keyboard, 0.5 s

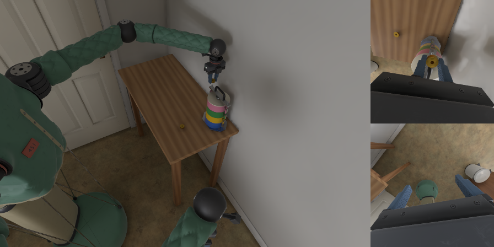R 76 804 205, 0 100 0, 6 0 -100, 110. L 175 840 1003, 0 100 0, 87 0 49, 29. Base. Camera 1129, 1 78 63, 100 -2 0

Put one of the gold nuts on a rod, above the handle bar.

L> f23 x10
